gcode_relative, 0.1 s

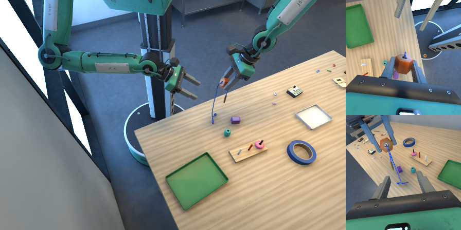R 278 290 239, -4 87 -49, 100 1 -8, 65. L 240 402 268, 14 -38 -91, -94 -33 0, 39. Camera 842 340 816, -58 -15 -80, -25 97 0

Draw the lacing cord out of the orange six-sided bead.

T1 G91 G1 X-4.4 Y5.2 Z0.5 A0.9 B-0.9 C1.7 S64.6
T2 G91 G1 X1.2 Y0.0 Z11.7 A-1.1 B-0.7 C-2.1 S29.3
